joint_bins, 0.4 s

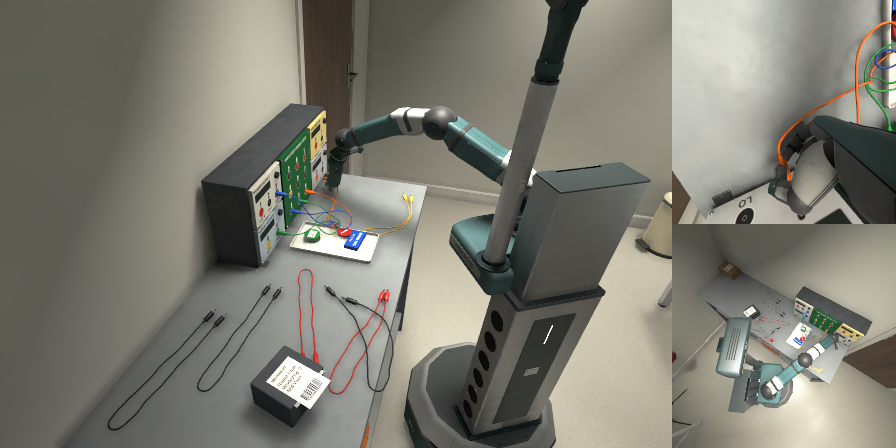R joints -42 58 60 39 -135, 631 472 44, 80 15 -57, -59 23 -77, 3, tips 18 34 106, 19 57 108, 7 46 62. Torso joints 620. Base. Camera -783 765 857, 79 -18 -58, -22 -97 0

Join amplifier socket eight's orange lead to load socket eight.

128 131 122 129 130 0 128 128 128 128 128 128 128 128 128 128 128 128 128
